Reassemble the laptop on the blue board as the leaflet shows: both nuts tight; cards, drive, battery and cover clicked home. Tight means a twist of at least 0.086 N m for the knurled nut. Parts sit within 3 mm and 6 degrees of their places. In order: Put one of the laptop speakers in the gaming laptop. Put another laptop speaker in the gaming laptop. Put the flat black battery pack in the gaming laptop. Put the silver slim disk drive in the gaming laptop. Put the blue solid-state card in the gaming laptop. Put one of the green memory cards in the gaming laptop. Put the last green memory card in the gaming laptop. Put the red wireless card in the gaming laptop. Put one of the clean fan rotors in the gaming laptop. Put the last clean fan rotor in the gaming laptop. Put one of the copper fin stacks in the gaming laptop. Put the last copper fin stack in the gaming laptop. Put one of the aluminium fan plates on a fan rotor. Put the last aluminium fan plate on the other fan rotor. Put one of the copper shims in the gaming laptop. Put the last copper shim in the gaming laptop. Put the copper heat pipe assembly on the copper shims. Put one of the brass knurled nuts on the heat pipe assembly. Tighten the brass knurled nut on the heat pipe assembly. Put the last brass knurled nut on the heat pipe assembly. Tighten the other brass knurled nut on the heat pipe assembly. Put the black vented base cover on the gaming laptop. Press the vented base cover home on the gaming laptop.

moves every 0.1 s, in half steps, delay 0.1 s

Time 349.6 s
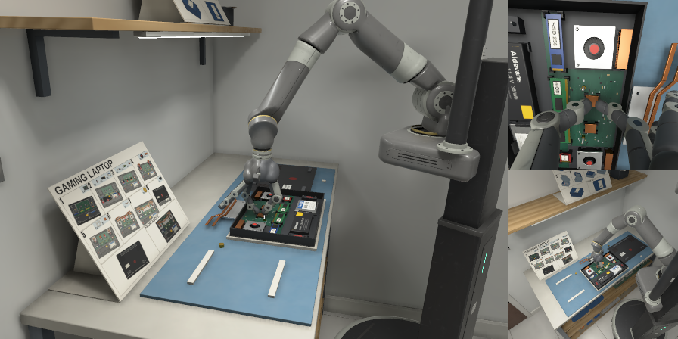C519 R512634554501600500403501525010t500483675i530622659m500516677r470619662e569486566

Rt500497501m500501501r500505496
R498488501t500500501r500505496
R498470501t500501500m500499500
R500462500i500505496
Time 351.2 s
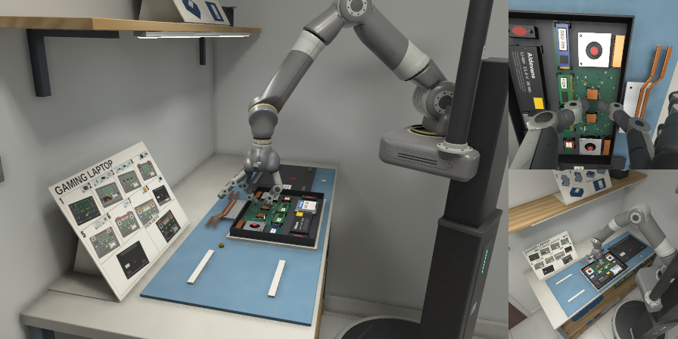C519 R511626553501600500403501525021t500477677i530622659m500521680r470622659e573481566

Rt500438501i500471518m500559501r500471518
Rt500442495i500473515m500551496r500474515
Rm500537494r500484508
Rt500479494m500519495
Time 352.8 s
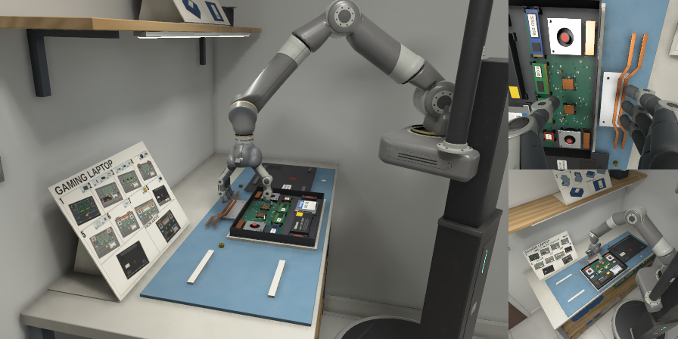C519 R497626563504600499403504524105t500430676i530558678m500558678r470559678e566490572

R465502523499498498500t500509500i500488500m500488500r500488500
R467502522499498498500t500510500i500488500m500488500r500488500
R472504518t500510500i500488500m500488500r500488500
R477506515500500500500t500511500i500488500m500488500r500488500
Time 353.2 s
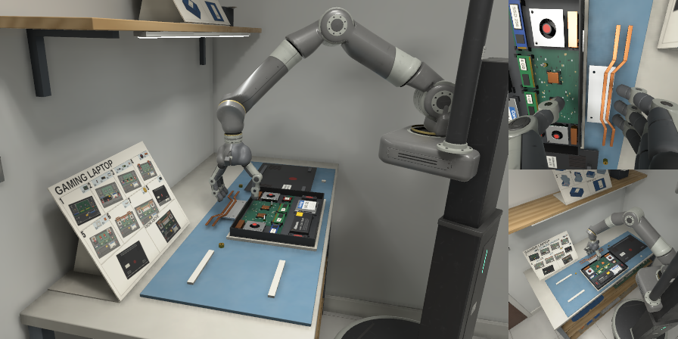C519 R490626568506600498403506523082t500440676i530545678m500545678r470545678e562495574

R484510511t500511500i500488500m500488500r500488500
R488512508500500500500t500510500i500495500m500495500r500495500
R491512505t500511500i500495500m500495500r500495500
R493510504500500500500t500512500i500497500r500497500
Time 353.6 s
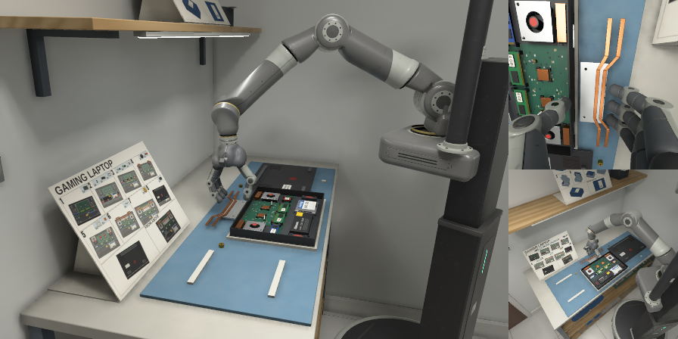C519 R487629570507600498403507523061t500451676i530535678m500535678r470536678e560499575

R499508502t500512500
R499508502t500503500i500499500m500499500r500499500
R498506501t500511498i500494499m500493499r500493499
R500506500t500504499i500499500m500499500r500499500
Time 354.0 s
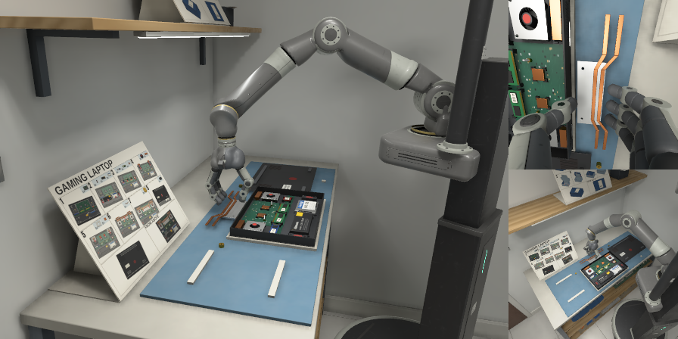C519 R486631570507600498403507523049t500460676i530532678m500532678r470533678e559501575

R500504500t500511497i500495499m500495499r500495499
R500502500t500502500i500502500m500503500r500502500
R500502500
R500502500i500503501
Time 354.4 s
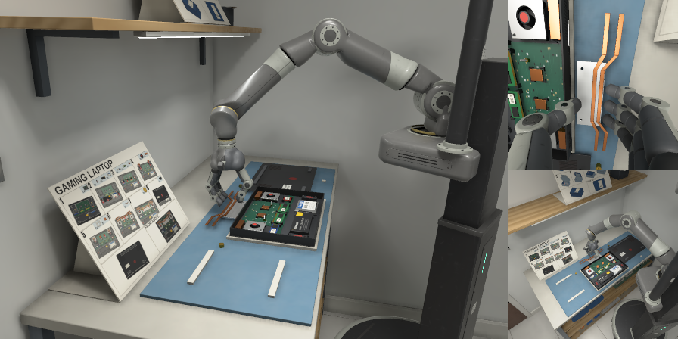C519 R486632570507600498403507523041t500467675i530531677m500531678r470531678e559502575

R500502500
hold
hold
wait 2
R502502499499500496500
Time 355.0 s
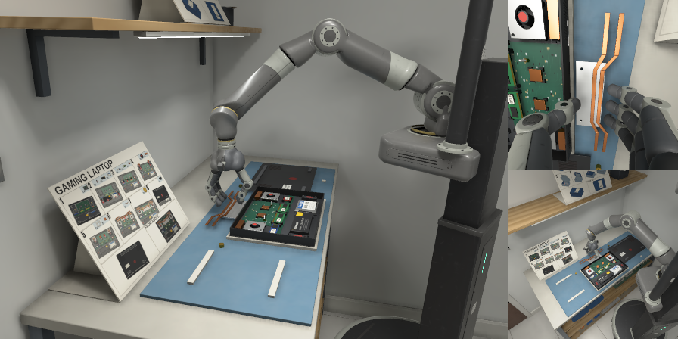C519 R486632570507600498403507523044t500466675i530533678m500532678r470532678e559502575

R504506501498502494500
R504514501
R502520499499500498500
R500520500
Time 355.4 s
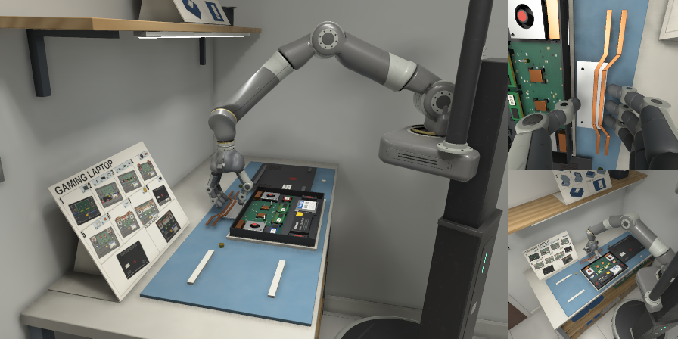C519 R487635570510599497403510523044t500466675i530533678m500532678r470532678e558505576

R500520500
hold
R500502500
R498498501502500506500
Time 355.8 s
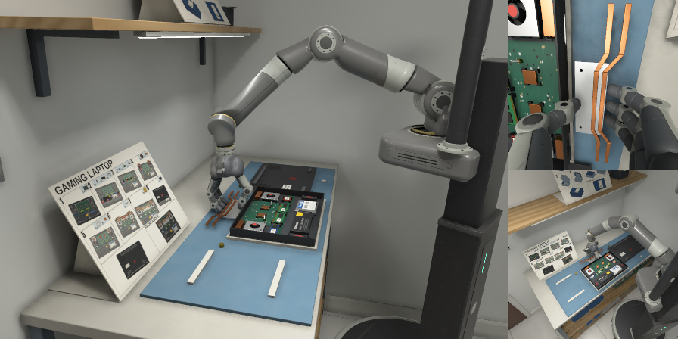C519 R487637570510599497403510523044t500466675i530533678m500532678r470532678e557507576

R498498501503500510500
R498496501503500512500
R500496500503500516500t500499501
R500494500503500518500
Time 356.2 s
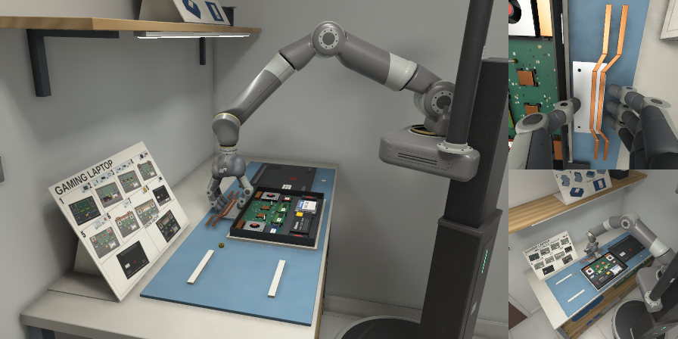C519 R486637570501600500403501524044t500465676i530533678m500532678r470532678e559502575

R502494501503500516500
R502498499503500510500
hold
hold
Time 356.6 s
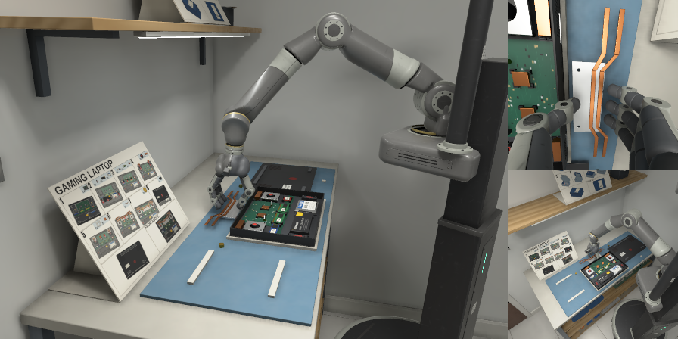C519 R486636570493600501403493524044t500465676i530533678m500532678r470532678e561498574

hold
hold
R500502500501500504500t500506500i500494500m500496501r500496501
hold
R502504501t500501500m500496500r500496500
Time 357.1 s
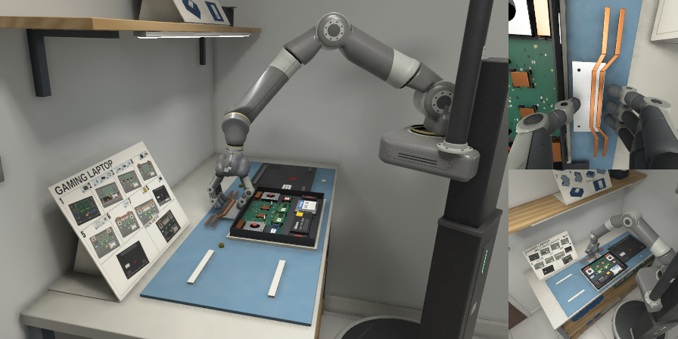C519 R486636570492600502403492524042t500467676i530530678m500531678r470531678e561497573

Ri500494500m500494500r500494500
Ri500495500m500494500r500494500
Ri500494500
R500502500i500494500m500494500r500494500
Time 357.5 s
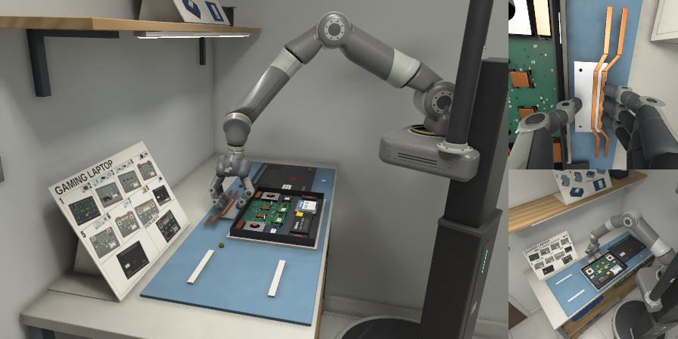C519 R486636570492600502403492524034t500468676i530524678m500525678r470524678e561497573

Ri500494500m500494500r500494500
Ri500494500m500494500r500494500
Ri500500499m500494500r500499500
Rt500506499i500497499m500497499r500497499
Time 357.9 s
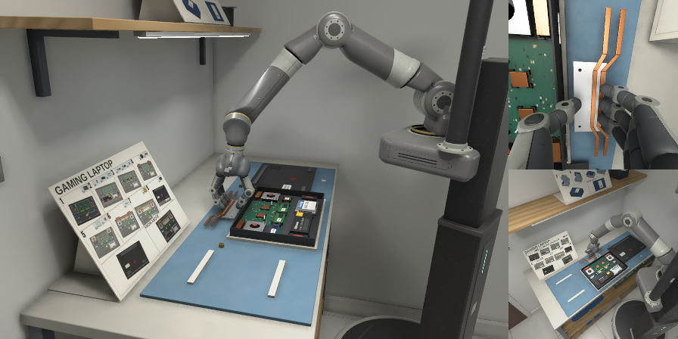C519 R486636570492600502403491524030t500466676i530520679m500519679r470520679e562497573

Rt500515496i500492497m500493497r500493497
R502502501t500524492i500488496m500489495r500488495
R502490501t500526491i500486495m500487495r500487495
R500478500
R500474500
R500480500
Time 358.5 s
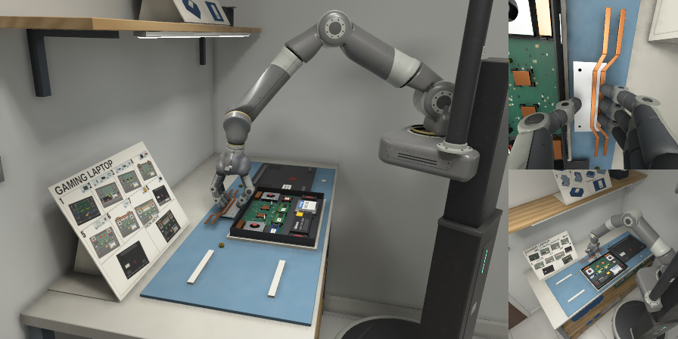C519 R486633570492600502403491524030t500467676i530520678m500520679r470520679e563495573

R500488500
R500492500
R500494500
hold
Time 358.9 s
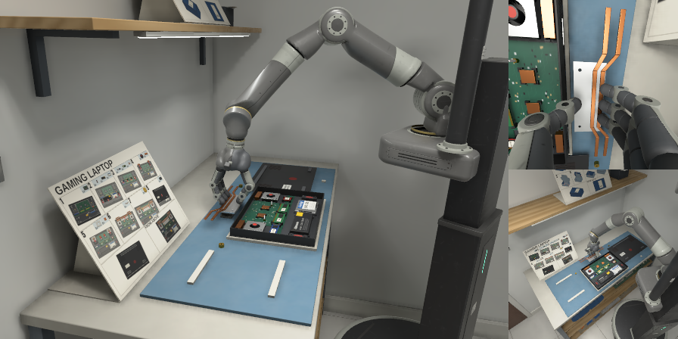C519 R486631570492600502403492524030t500467676i530520678m500520679r470520679e564494573

hold
hold
hold
R510478497
R523462493
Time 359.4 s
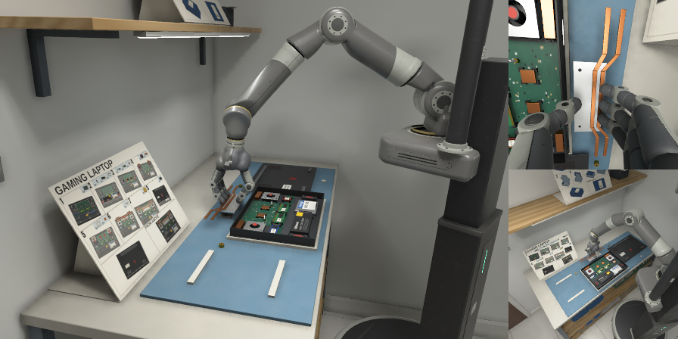C519 R486630570492600502403492524030t500467676i530520678m500520679r470520679e564492573

R555466482
R584484474
R590494472500502500500
R581500477
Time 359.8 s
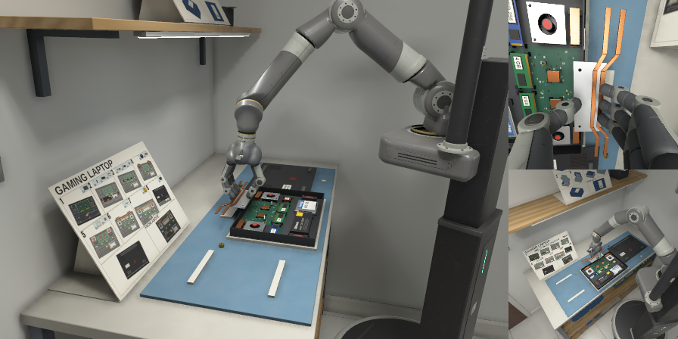C519 R500624566491600502403491524030t500467676i530520678m500520679r470520679e573481570

R560506483500500500500
R540510486
R521512492
R508512498499500498500
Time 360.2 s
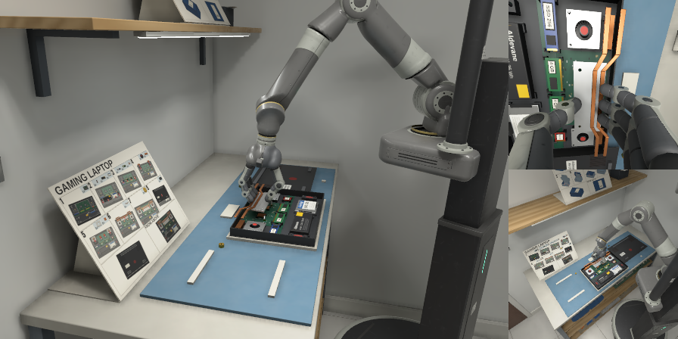C519 R511626562490600502403490524030t500467676i530520678m500520679r470520679e576477567

R502510499
R502508499
hold
hold
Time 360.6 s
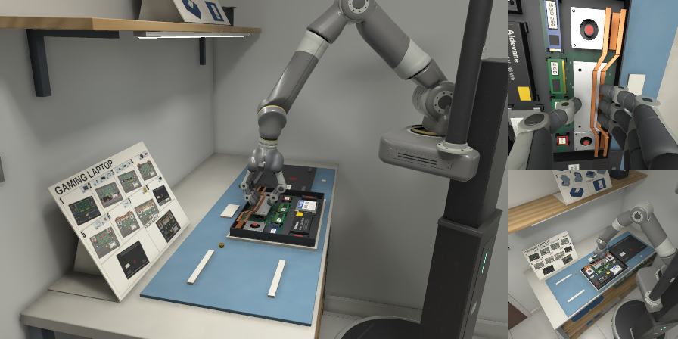C519 R512628561491600502403491524030t500467676i530520678m500520679r470520679e575478567

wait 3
R500504500
R500508500500498500500
R500512500
R500512500
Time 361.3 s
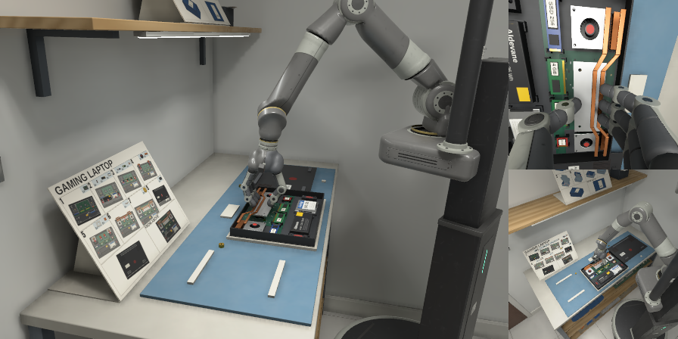C519 R512630561491600502403491523030t500467676i530520679m500520679r470520679e574480567

R500514500
R500512500
R501506502
hold
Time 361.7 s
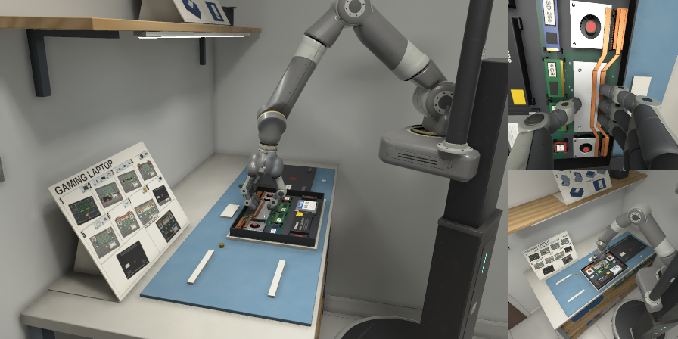C519 R512632561491600502403491523030t500467676i530520678m500520679r470520679e572481567

hold
R500500500
hold
hold
Rt500490500i500508500m500508500r500508500
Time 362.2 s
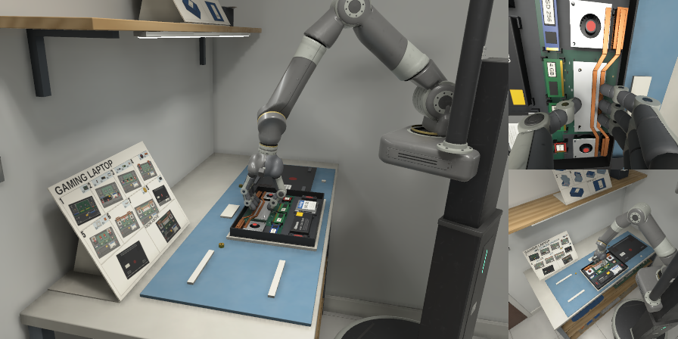C519 R512632562491600502403491523030t500467676i530520678m500520679r470520679e572481567

Rt500484499i500507499m500507499r500507499
Ri500506499m500506499r500506499
R502502499t500483499i500505500m500505500r500505500
Rt500497500i500502500m500502500r500502500
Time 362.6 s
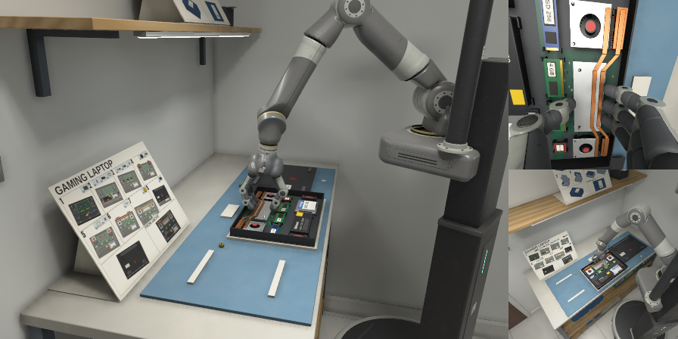C519 R512632561491600502403491523049t500454675i530526678m500526678r470526678e572481567

Rt500506501i500500501m500501501r500500501
Rt500510501m500499500
Rt500509501
Rm500499500
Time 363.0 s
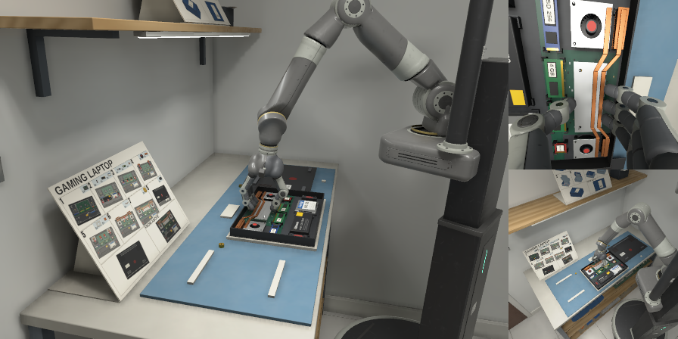C519 R512633561491600502403491523043t500460676i530526678m500527678r470526679e572481567

Rt500504501
Rt500505500
Rt500505500
R498498501
R498486501
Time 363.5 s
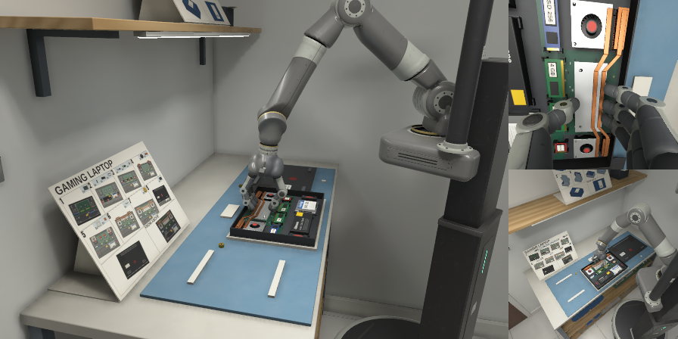C519 R512632561491600502403491523038t500465676i530526679m500526678r470526679e572481567

R498474501
R500474500
R502480501
R500488500
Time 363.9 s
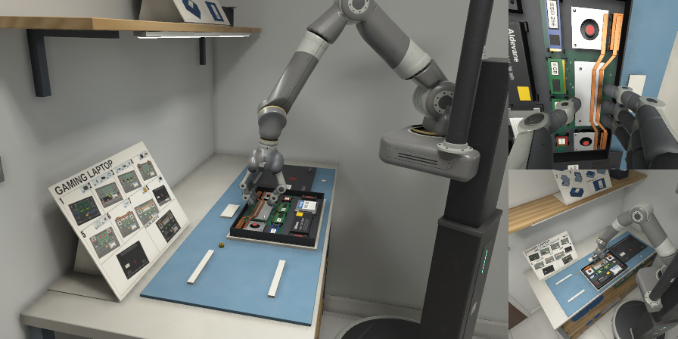C519 R512627562491600502403491523037t500466676i530526679m500526678r470526679e575478568

R500492500
hold
hold
hold
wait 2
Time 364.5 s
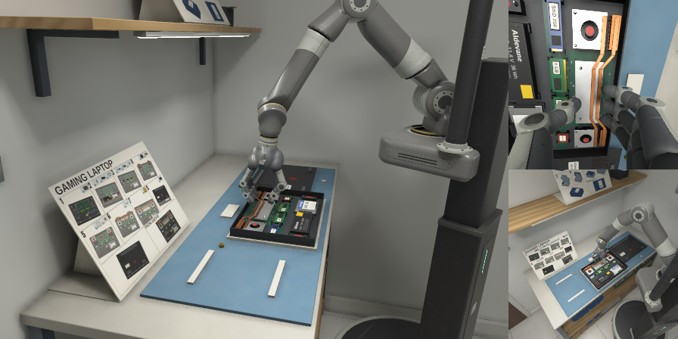C519 R512626562491600502403491523037t500466676i530526679m500526678r470526679e576477568

Rt500497501i500505501m500504501r500505501
Rt500488504i500530505m500519504r500530504
Rt500462505i500564499m500535504r500564499
Rt500449501i500577487m500552501r500577487
Rt500452496i500565479m500548496r500563480
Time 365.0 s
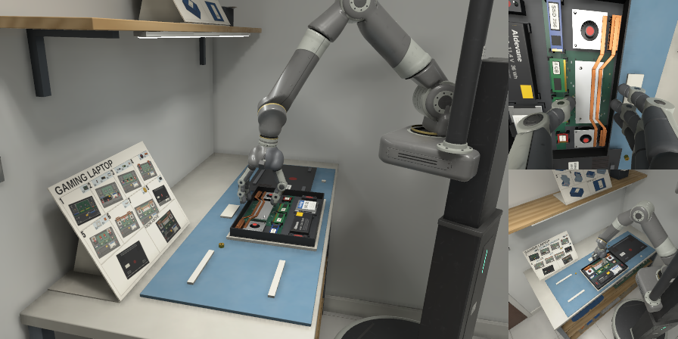C519 R512626562491600502403491523097t500439682i530581681m500558683r470581681e576477568

Ri500537482
Ri500519487m500515496r500518489
Ri500511491r500510493
Rt500496498i500508493r500508494
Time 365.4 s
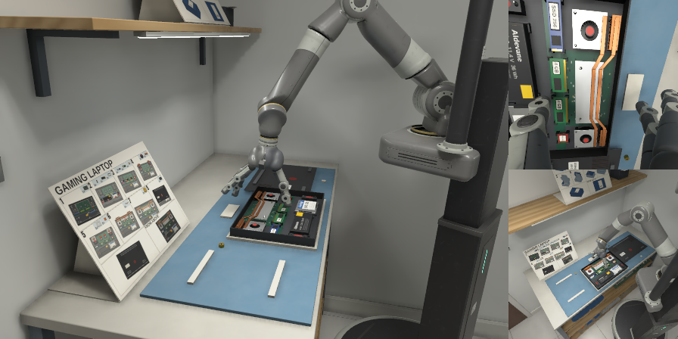C519 R512626562491600502403491523153t500409677i530620661m500590678r470618662e576477568

R498500509499494498500t500506499m500492500r500506495
R493502525499480498500t500511500m500488500
R486504546500466500500t500511500
R484504559500456500500t500509499m500490499
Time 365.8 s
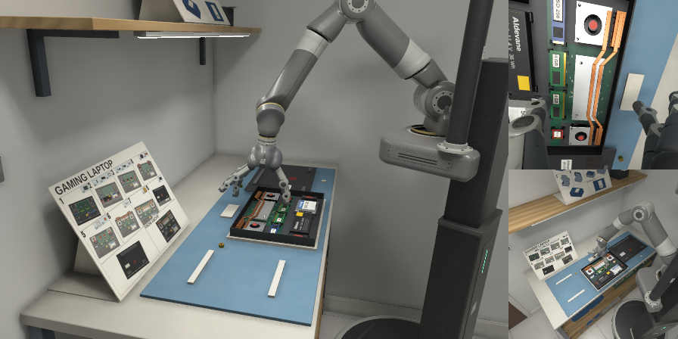C519 R510627567492600501401492509139t500418677i530625657m500580679r470624658e575479574

R482504568499448498500t500507499m500490499
R478504575499442498500t500507499m500489499
R477506579499440498500t500507500m500488500
R477506579500438500500t500507500m500487500
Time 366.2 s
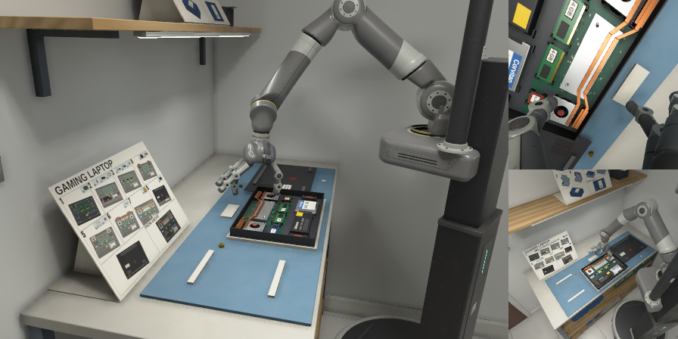C519 R506628585494600497409493460115t500427676i530625657m500565678r470624657e575484591

R477506579500438500500t500507500m500487500
R477506579500438500500t500508500m500488500
R475506580500436500500t500508500m500488500
R475506580500436500500t500509500m500488495
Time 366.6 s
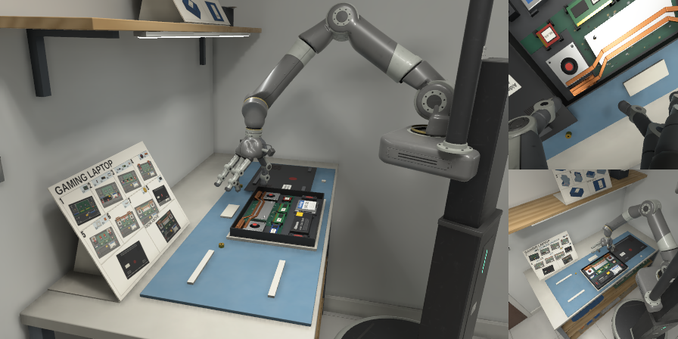C519 R501629601496600495434493426096t500434676i530625657m500552678r470624657e576492607

R477506579502438499500t500509500m500488491
R478506577502440499500t500510499m500487484
R477508573500440500500t500510500m500488487
R478508569500442500500t500510500m500489491
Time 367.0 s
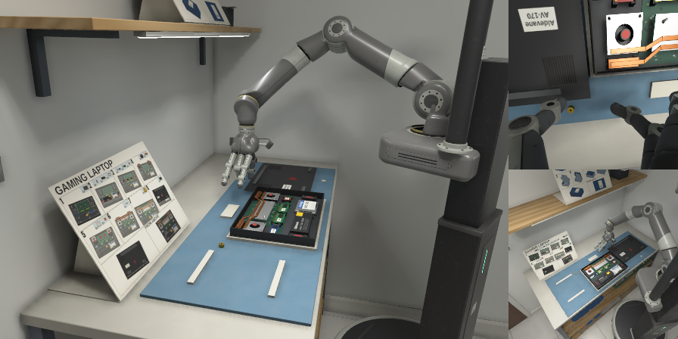C519 R497631618499600494475494403069t500444676i530625657m500535664r470624657e576502618

R483512557502454499500t500511496m500490497
R490518536502470501500t500512490m500494499
R493520519501484502500t500512486m500494500
R497520511501492502500t500512485m500495500
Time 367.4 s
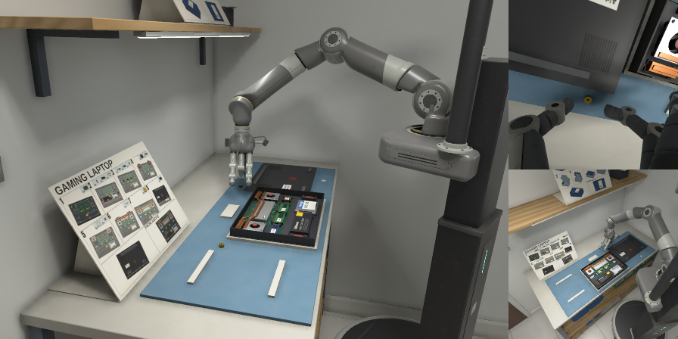C519 R494634627501600494500494400045t500458668i530625657m500526660r470624657e575510622

R498516507502496499500t500511490
R499514502t500508495
R498510501t500506499
R501508502t500505500
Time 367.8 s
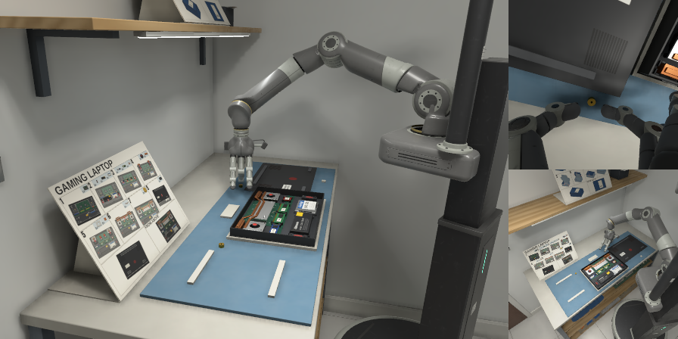C519 R494637628501600495502495400030t500469657i530625657m500522660r470624657e574512622

Rt500506501
Rt500505499i500499501m500496498r500499501
Rt500503500i500500501m500500499r500501499
R500500500t500503498i500498502m500495497r500499501
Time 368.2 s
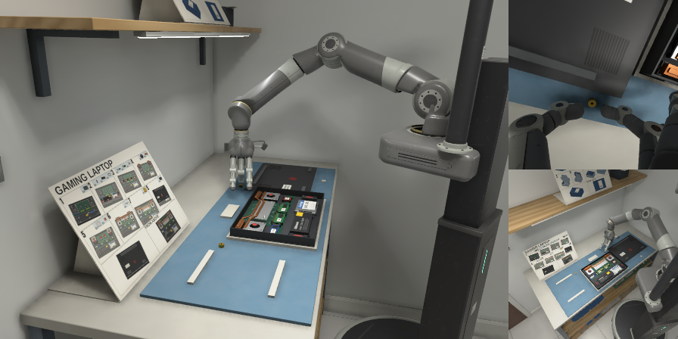C519 R494638628501600495502495400023t500474658i530625657m500520659r470624658e574513622

Rt500501500i500501500m500502501r500501499
hold
Ri500502498
hold
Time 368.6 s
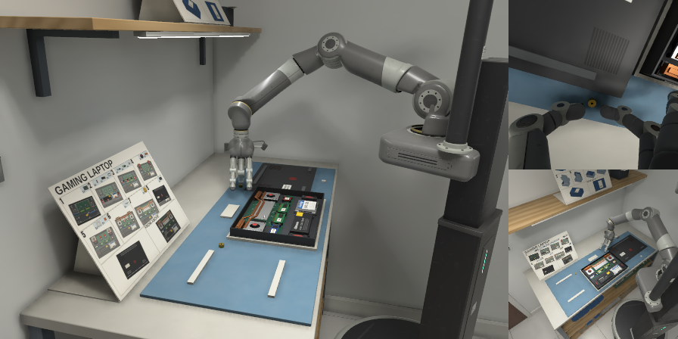C519 R494638628501600495502495400024t500475658i530625657m500522660r470625657e574513622

hold
R500502500
R499506498501498502500
R499508498
R502508499499500502500
R502516499
